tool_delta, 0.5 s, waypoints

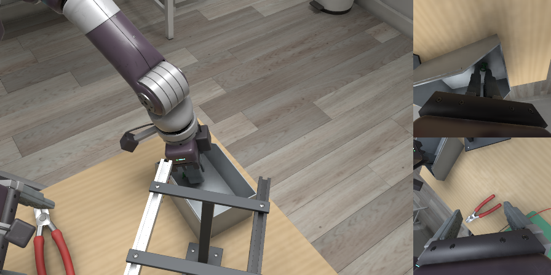R -213 547 269, 32 91 26, -4 29 -96, 94. L 11 657 471, 25 97 1, 0 -1 100, 13. Camera 1481, 4 76 65, 100 -5 0

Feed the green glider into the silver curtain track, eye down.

R500500500500500500500 L494483432504466583494
